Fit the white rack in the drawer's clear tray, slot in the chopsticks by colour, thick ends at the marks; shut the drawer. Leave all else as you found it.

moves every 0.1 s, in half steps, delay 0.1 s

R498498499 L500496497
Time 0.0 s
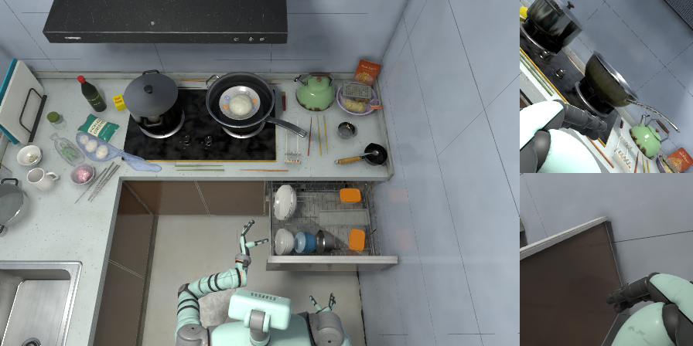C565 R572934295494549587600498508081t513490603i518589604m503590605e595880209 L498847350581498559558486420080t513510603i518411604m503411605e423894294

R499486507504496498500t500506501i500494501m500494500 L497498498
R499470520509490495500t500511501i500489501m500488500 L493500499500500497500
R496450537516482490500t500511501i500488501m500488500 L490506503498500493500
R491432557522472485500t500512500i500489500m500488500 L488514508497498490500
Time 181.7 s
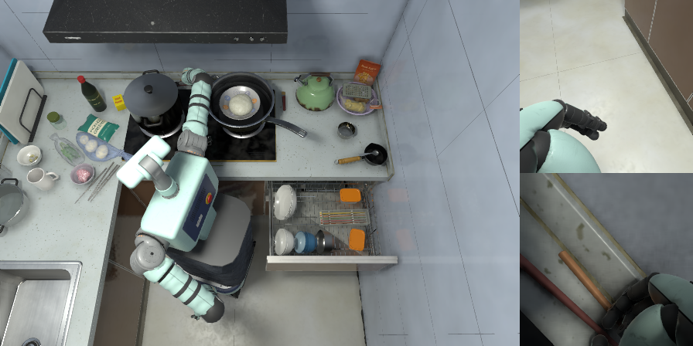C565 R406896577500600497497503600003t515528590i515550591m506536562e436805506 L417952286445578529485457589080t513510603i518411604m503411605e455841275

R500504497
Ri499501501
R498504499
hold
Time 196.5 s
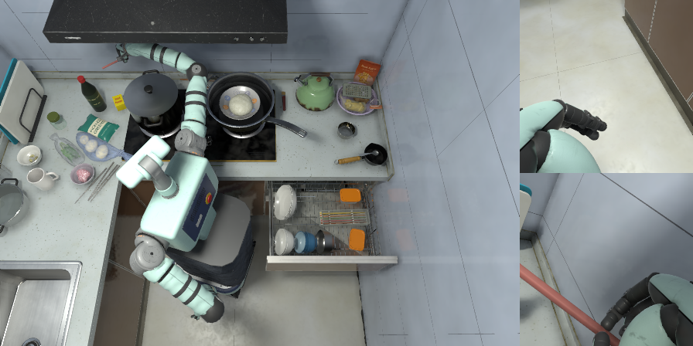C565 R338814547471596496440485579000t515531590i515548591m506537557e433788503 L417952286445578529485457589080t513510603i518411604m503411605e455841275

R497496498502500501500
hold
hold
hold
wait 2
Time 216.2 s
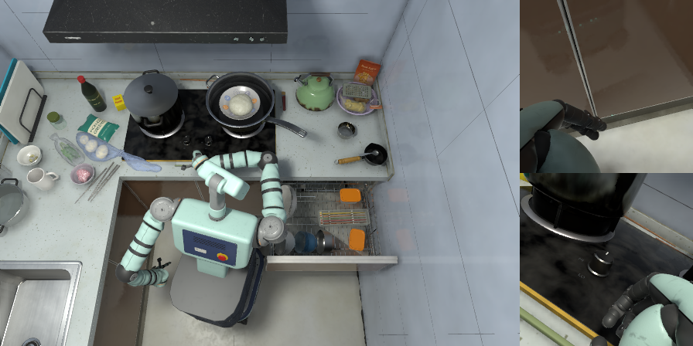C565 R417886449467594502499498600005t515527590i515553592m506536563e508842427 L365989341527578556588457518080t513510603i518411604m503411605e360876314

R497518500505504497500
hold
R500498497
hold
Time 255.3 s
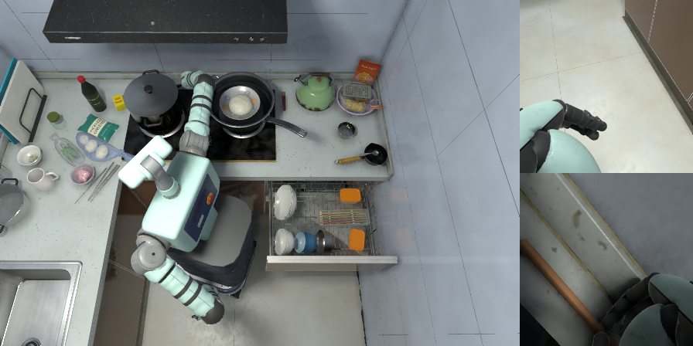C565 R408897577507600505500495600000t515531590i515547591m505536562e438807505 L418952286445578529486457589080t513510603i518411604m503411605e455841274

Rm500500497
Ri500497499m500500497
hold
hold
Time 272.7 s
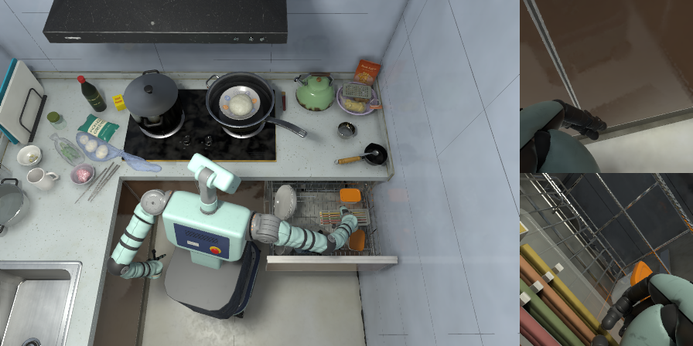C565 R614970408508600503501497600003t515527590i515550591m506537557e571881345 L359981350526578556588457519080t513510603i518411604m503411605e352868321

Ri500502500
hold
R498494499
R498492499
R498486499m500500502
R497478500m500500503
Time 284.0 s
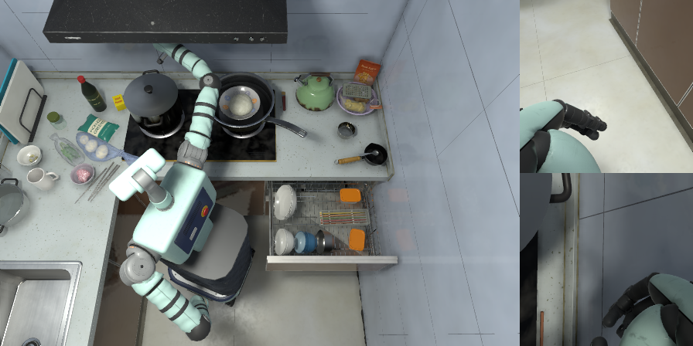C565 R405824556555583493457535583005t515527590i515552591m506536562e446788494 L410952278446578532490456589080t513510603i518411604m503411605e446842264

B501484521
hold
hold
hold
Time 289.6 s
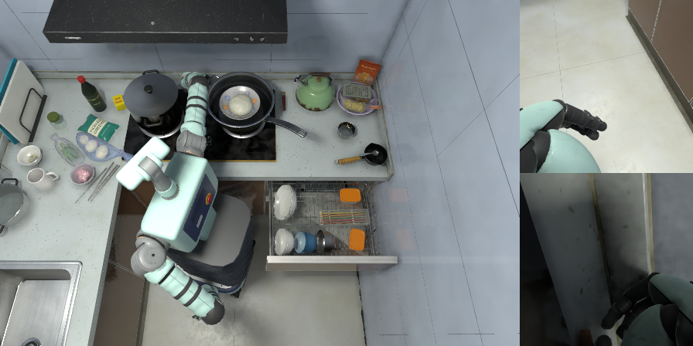C565 R431896577560580499499501600001t512530589i515551592m505536563e431810506 L418952285444578528484456588080t513510603i518411604m503411605e455842274

hold
R500502497t505497503
R500500497
R498496496t505496503
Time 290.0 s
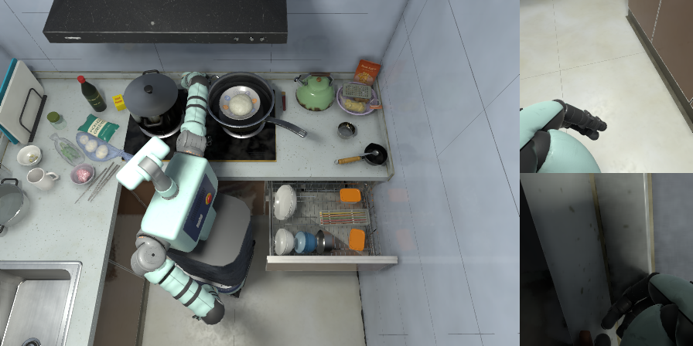C565 R431896577559580499499502600001t514530589i515551592m505536563e431809506 L418952285444578528484456589080t513510603i518411604m503411605e455842274

R499492492500502500500
R500492487t504496502
R500494484498500499500t502497501
R501494486497500500500
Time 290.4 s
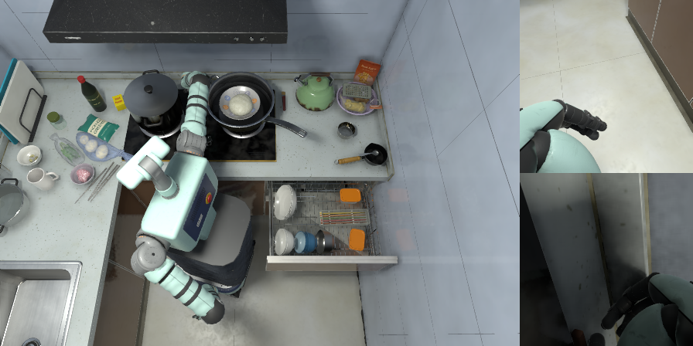C565 R431895576559580499500502600003t518528591i515551592m505536563e433807506 L418952286444578528484457589080t513510603i518411604m503411605e455842274

R502494488t500498501
hold
Rt499497501
Rt498496501
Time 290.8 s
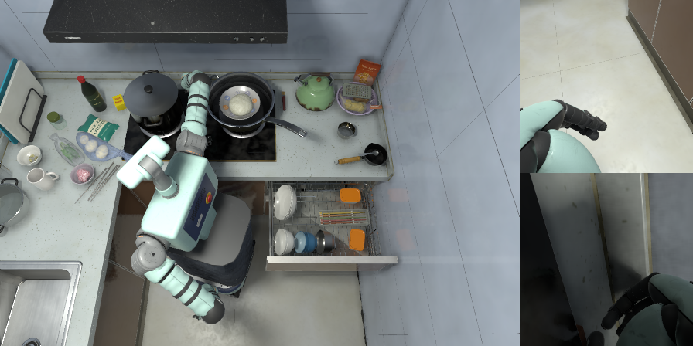C565 R431894574559581498500503600002t519529591i515551592m505536563e434806506 L418952286444578528484457589080t513510603i518411604m503411605e455842274

hold
Rt497496501
Rt497496501
Rt496496501
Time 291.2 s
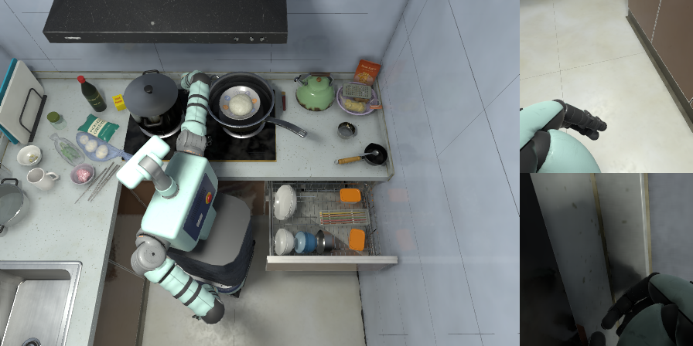C565 R431894574559580498500503600002t517529591i515551592m505536563e434806506 L418952286444578528484457589080t513510603i518411604m503411605e455842274

Rt496492501i499504500
R500492497
R500488497t500498499
R498484499t501501499
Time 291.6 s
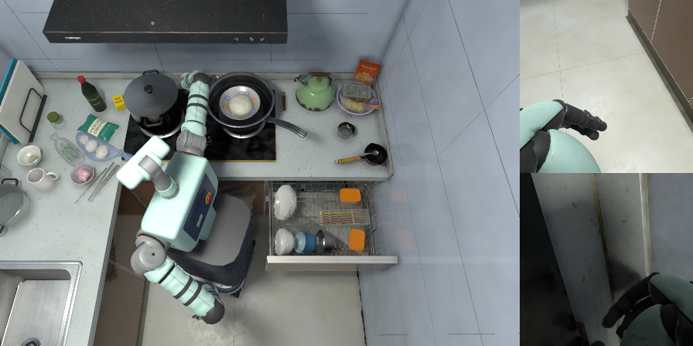C565 R431894573559580498500503600009t513523591i515553592m505536563e434805506 L418952286444578528484456589080t513510603i518411604m503411605e455842274

R500480497500502500500t502502499
R499480494500504503500
R496480489498510506500
R495480481497516510500
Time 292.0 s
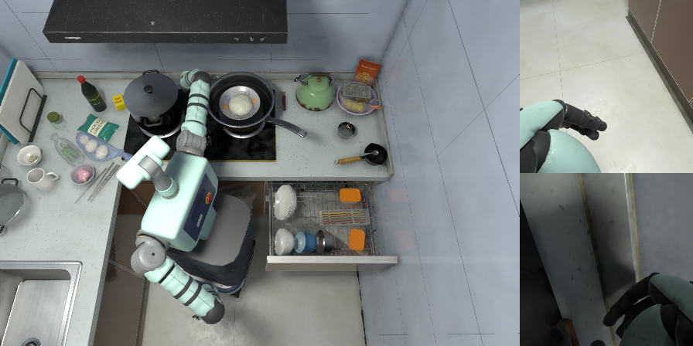C565 R431891573558581497501503600009t515524590i514555592m505536563e435803505 L418952286444578528484457589080t513510603i518411604m503411605e455842274

R493480474497522513500
R494480469496526515500
R494482469498528516500
R492482468496528517500
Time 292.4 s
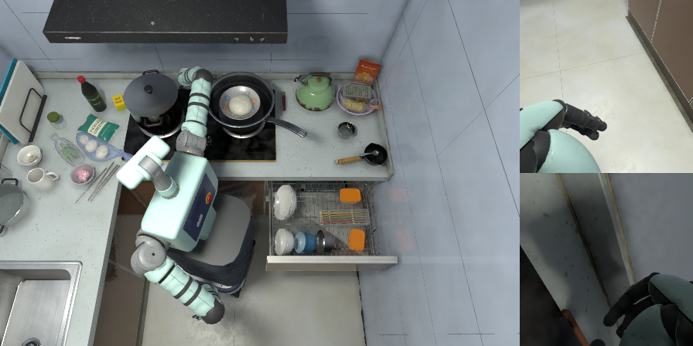C565 R430887567549586486517506598009t515524590i514555592m505536563e437798505 L418952286444578528484457589080t513510603i518411604m503411605e455842274

R492484468495528516500
R494484469496528515500
R494484472496524515500
R496486479497518510500
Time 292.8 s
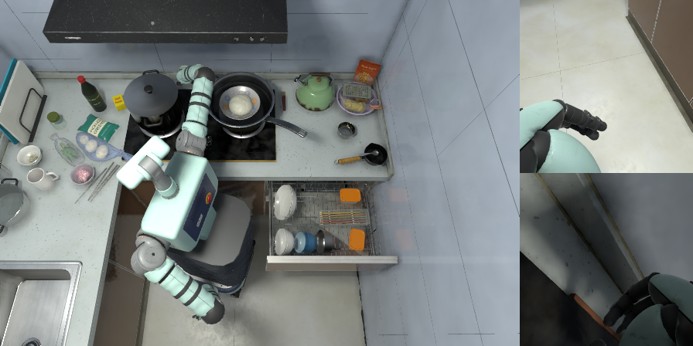C565 R428885560534591475536512592009t515524590i514555592m505536563e440794504 L418952286444578528484457589080t513510603i518411604m503411605e455842274

R497490485498514506500
hold
hold
hold
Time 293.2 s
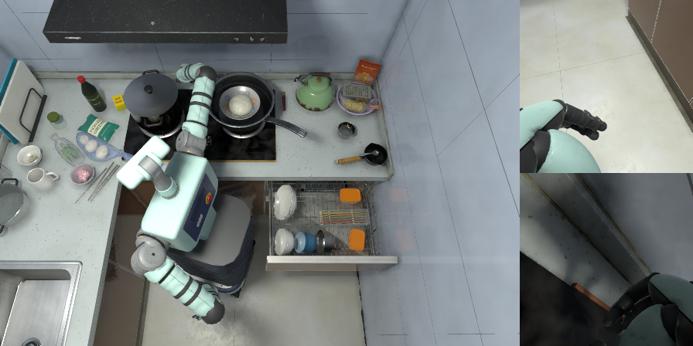C565 R427883557526592471545515588009t515524590i514555592m505536563e442792503 L418952286444578528484457589080t513510603i518411604m503411605e455842274

hold
R498498499
R497498500
hold
hold
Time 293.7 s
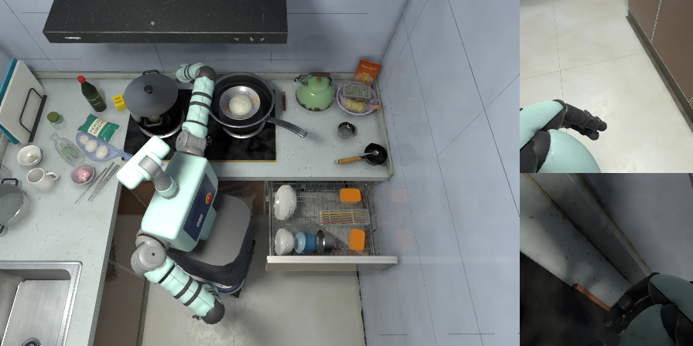C565 R427883557526592471545515588009t515524590i514555592m505536563e441792503 L418952286444578528484457589080t513510603i518411604m503411605e455842274

hold
Rt506504502i500503501m500500502
Rt526516501i498520507m499506522
Rt537531493i500546503m497538542
Rt533543480i507554492m499576531
Rt513547472i508539486m501585500
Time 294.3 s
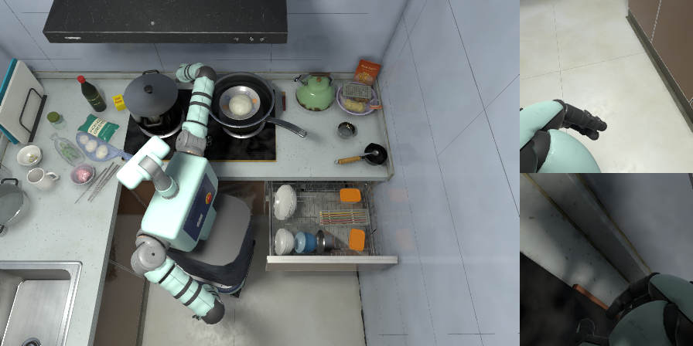C565 R427883557526592471545515588010t539537592i513576600m504542587e441792503 L418952286444578528484457589080t513510603i518411604m503411605e455842274

Rt495537476i507522485m499558481
Rt491521484i503507494m500516491
Rt492506498i502500500m499498501
Rt496496507i502491509m500468516
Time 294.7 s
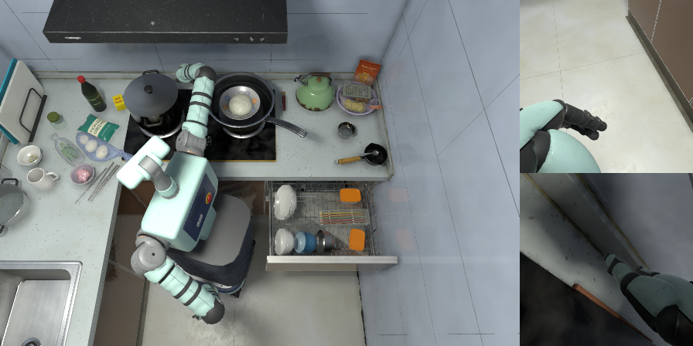C565 R426883557526592471545515588022t551586562i521617584m504623592e441792503 L418952286444578528484457589080t513510603i518411604m503411605e455842274

Rt492489513i503486512m500426502
Rt485484514i502483512m501418466
Rt482484512i501483510m501445451
Rt485492504
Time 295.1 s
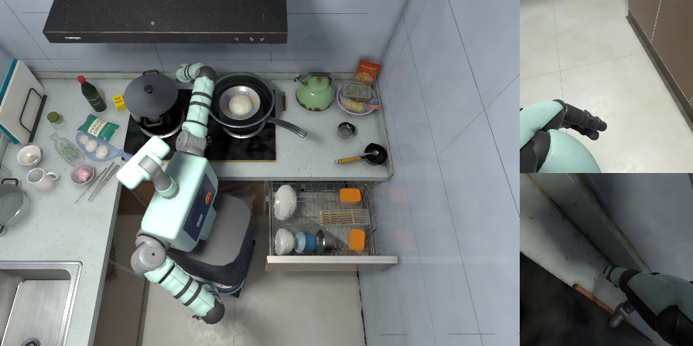C565 R427883557526592471545515588000t542576575i524604596m504550595e441792503 L418952286444578528484457589080t513510603i518411604m503411605e455842274

Rt493495501
Rm500500494
Rt500497501m500500496
R500506497503500500500t500498500
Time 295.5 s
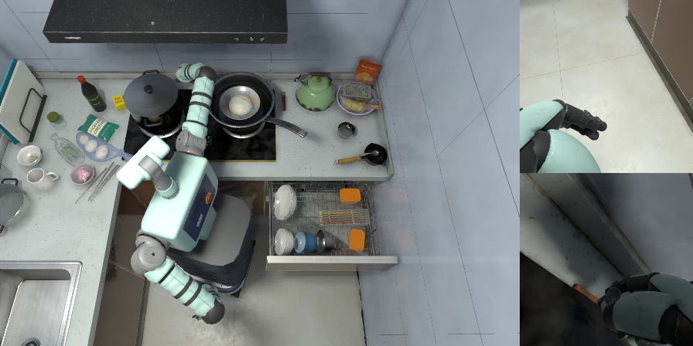C565 R427883557526592471545515588000t528568579i524593602m505533557e441792503 L418952286444578528484457589080t513510603i518411604m503411605e455842274

R498518496506500499500t499499500
R498522496506500499500
R498520499
R498516499
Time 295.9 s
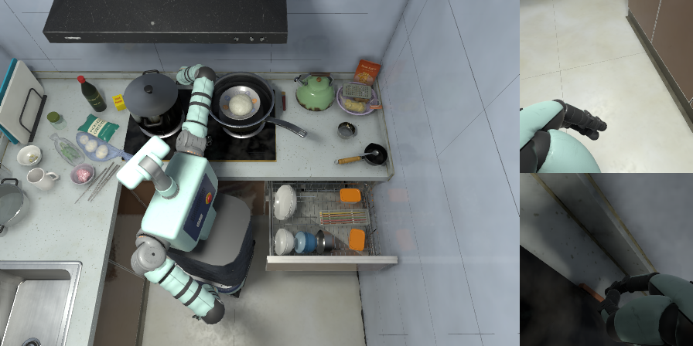C565 R426887557526593473545513588000t528566579i524593602m505533554e440794504 L418952286444578528484457589080t513510603i518411604m503411605e455842274

R500512497
R500508497
R498506499
R498504499
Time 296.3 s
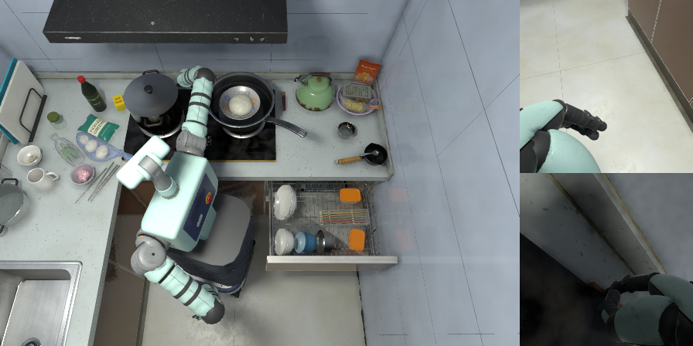C565 R426891557526593474545512588000t527566579i524593602m505533554e439797504 L418952286444578528484457589080t513510603i518411604m503411605e455842274

Ri500499500
R501500498
hold
Ri501498501
hold
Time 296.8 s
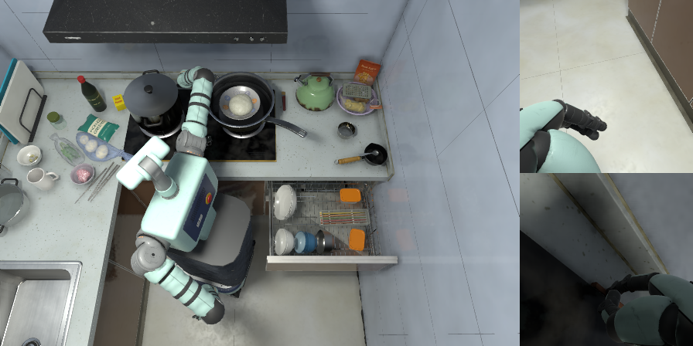C565 R426891557526593474545512588000t527566579i524593601m505533554e439797504 L418952286444578528484456589080t513510603i518411604m503411605e455842274

hold
R496500499499500504500
R490498500497500510500i501498501
R484496500496500517500
R479496501496500525500
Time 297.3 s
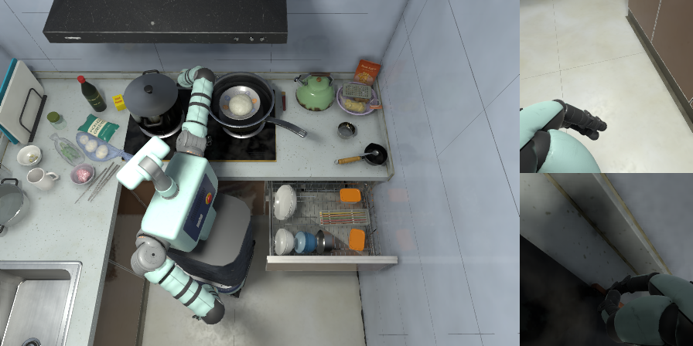C565 R425891557521594474545514588000t527566579i523593602m505533554e439796504 L418952285444578528484456589080t513510603i518411604m503411605e455842274

R472494503493500531500
R468494505494498533500i503497501
R465496505495498532500
R464496507495500529500
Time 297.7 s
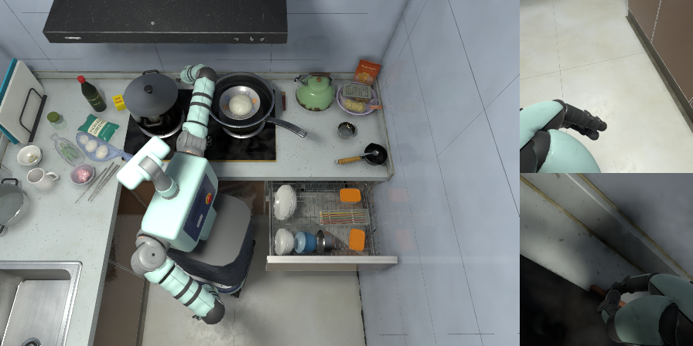C565 R419890559501596471540526588000t527566579i523592602m505533554e442794504 L418952285444578528484456589080t513510603i518411604m503411605e455842274

R464496507495500529500
R464498507496500527500
R464498507497500523500
R462498506497498523500
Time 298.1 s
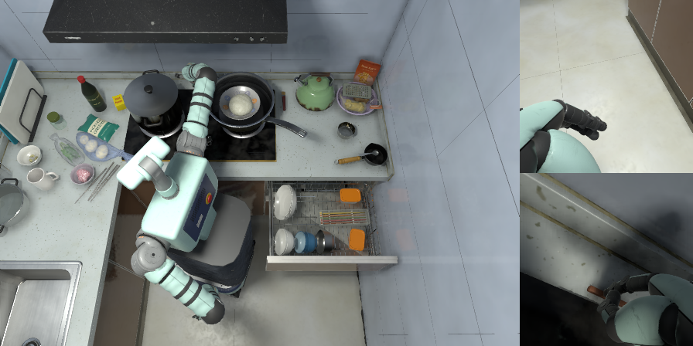C565 R411889560481593469534536587000t527566579i525591602m505533554e442794503 L418952285444578528484456589080t513510603i518411604m503411605e455842274

R461500507498498522500i501500500
R461500507498500519500
R462500506498500519500
R461500504498500519500i500501500
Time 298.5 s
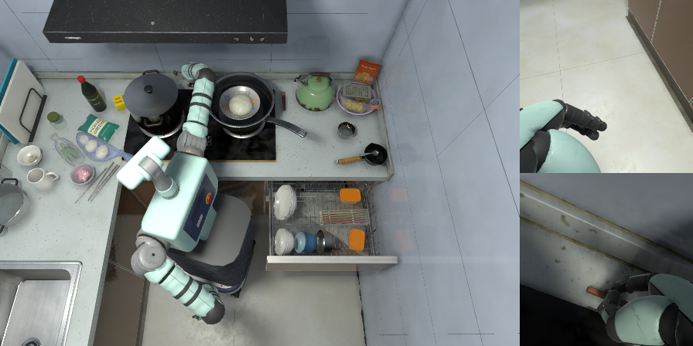C565 R403889562468589468528541587000t527566579i525591603m505533554e441796504 L418952285444578528484456589080t513510603i518411604m503411605e455842274

R459500503499500517500
R462500503499500517500i499501499
R462500503499500517500i499501499
R462502500499500514500
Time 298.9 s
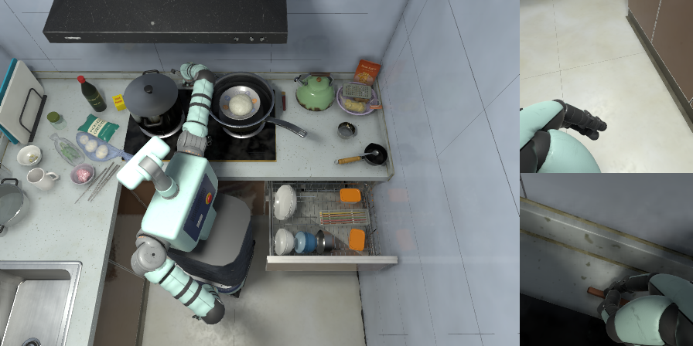C565 R394889564456584468523544587000t527566579i525591602m505533554e439799505 L418952286444578528484456589080t513510603i518411604m503411605e455842274

R466500498500500513500
R470500496500500513500
R477500497500500510500
R485500496
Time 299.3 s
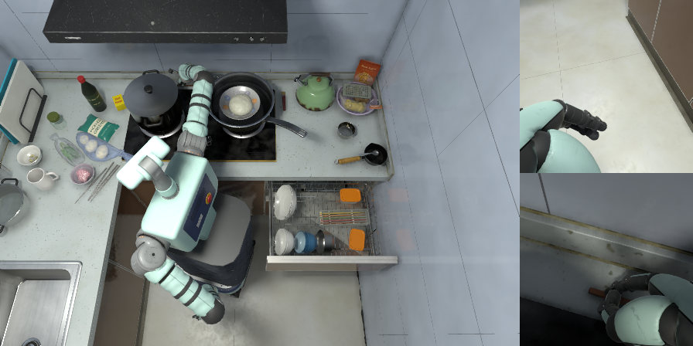C565 R388889564449580469519546587000t527566579i524592602m505533554e438801505 L418952286444578528484456589080t513510603i518411604m503411605e455842274

R491496495498500503500i499500501
R494490498499500502500
R497482498
R500474497
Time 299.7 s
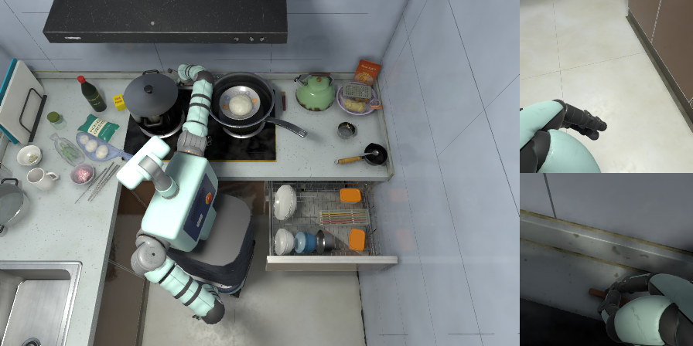C565 R386888564447579469519546587000t527566579i524592602m505533554e438801505 L418952286444578528484457589080t513510603i518411604m503411605e455842274

R507478501501498498500
R517488504505496494500i501500499
R532492508510492487500
R544494512514490486500
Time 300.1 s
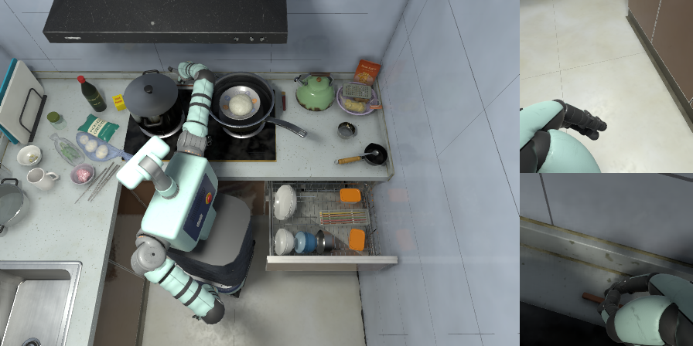C565 R389885565451582470518543588000t527566579i524592602m505533554e439799505 L418952286444578528484456589080t513510603i518411604m503411605e455842274

R548494513515490484500
R548492513517488482500
R540494511512490484500
R528496507509494489500
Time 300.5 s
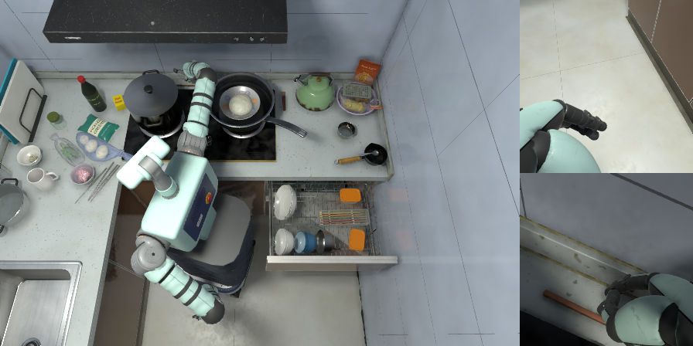C565 R400884568464590476515531594000t527566579i524592602m505533554e442795504 L418952286444578528484457589080t513510603i518411604m503411605e455842274

R515496504505496494500
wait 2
R500496497
Rt500496505i498500501
Rt498481518i495499502m500501502
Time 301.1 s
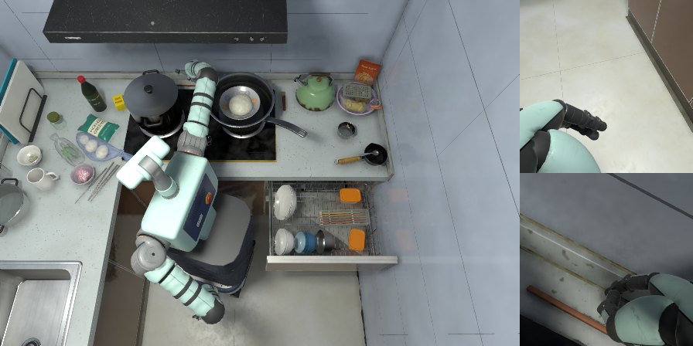C565 R404884569468592478513527595000t527566579i524592602m505533554e443794503 L418952286444578528484457589080t513510603i518411604m503411605e455842274

Rt493456526i491498502m500501504
Rt490437520i492496501m501502507
Rt488444509i493497501
Rt491462499m500502504
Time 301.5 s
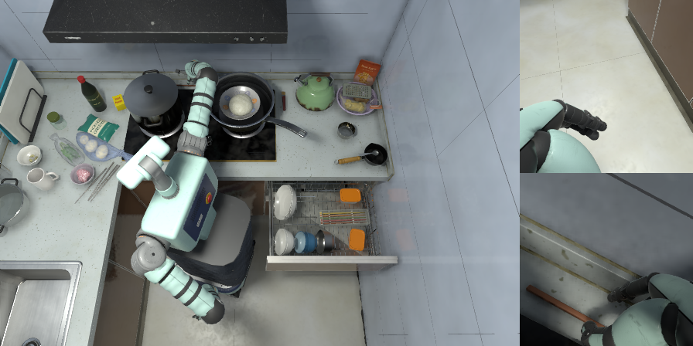C565 R404884569468592478514527595022t522528605i516590604m505534558e443794503 L418952286444578528484457589080t513510603i518411604m503411605e455842274

Rt494481496
hold
Rt499502500i500498501
R498498499501500498500t500508499i500493501
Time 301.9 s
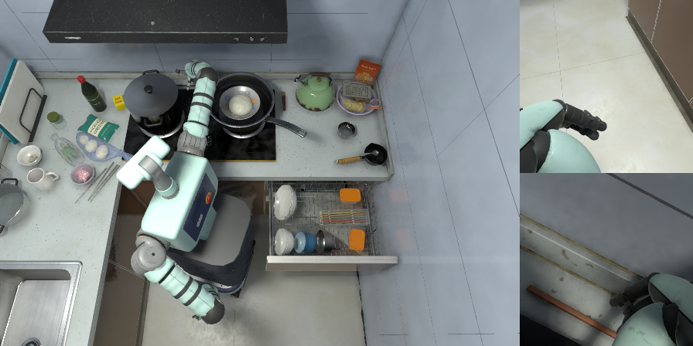C565 R404884569468592478514527595059t513491604i513589604m505536562e443794503 L418952286444578528484457589080t513510603i518411604m503411605e455842274

R500498500502500497500t500512495i500489497
R502500501504498495500t500513489i500488493
R503502502505498497500t500511488i500490489
R502502504505498497500t500511491i500491488
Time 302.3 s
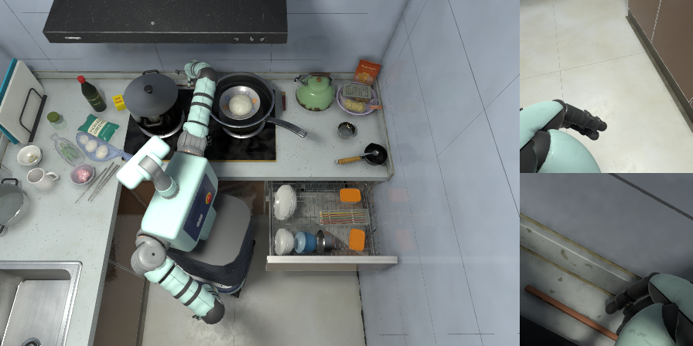C565 R404885570470593479513526596040t513504599i513576603m505536562e443794503 L418952286444578528484457589080t513510603i518411604m503411605e455842274

R503502502505498494500t501511496i501490493
R503502502505498494500t501509498i501490496
R502502504505496494500t501511499i501490499
R502502504505496494500t501509499i502488500
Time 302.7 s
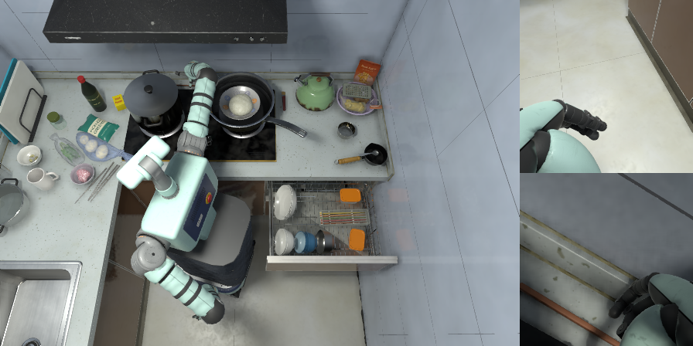C565 R405886571474595483513521597021t514516591i513564592m505536562e442795504 L418952286444578528484457589080t513510603i518411604m503411605e455842274

R503502502505498494500t500506500i501490500
R503502502507498495500t500503500i500495500
R502502504505498497500t500503500
R502502504504498495500t500496499i501497499m500500499
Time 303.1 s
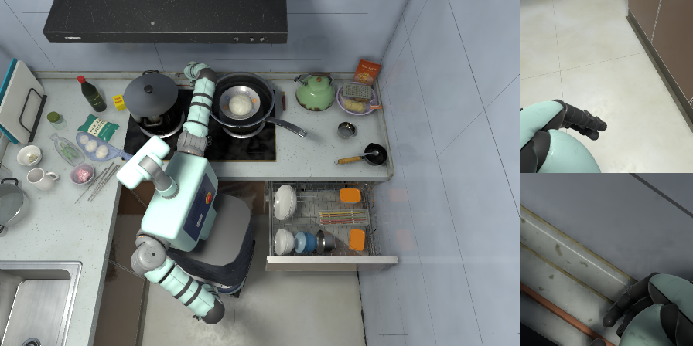C565 R406887572478597486511517598007t514525591i515553592m505536562e442796504 L418952286444578528484457589080t513510603i518411604m503411605e455842274

R505502504505496494500t500496500i500499500m500500501
R502500504505496494500t500502500i500498500m500500501
R499500502505498494500t501503500e489500501
R497500500508498493500t500504500
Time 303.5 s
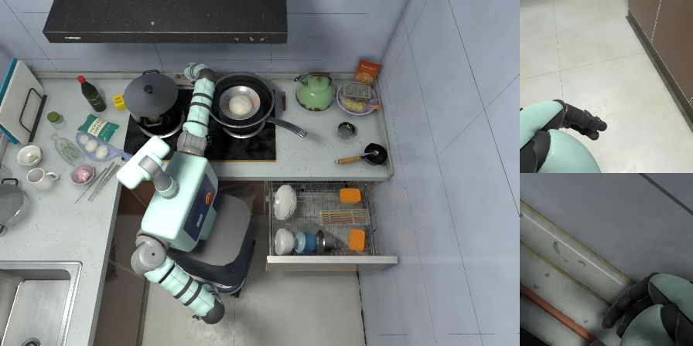C565 R407888573483598488509513599008t514523590i515551591m505536562e441797504 L418952286444578528484457589080t513510603i518411604m503411605e455842274

R496498502508496493500t500499500
R498498503505496494500t500501499i500497499m500500498
R498500503505498494500t500502500i500499500m500501500
R497500500506498492500t500501499i500498499m500501500
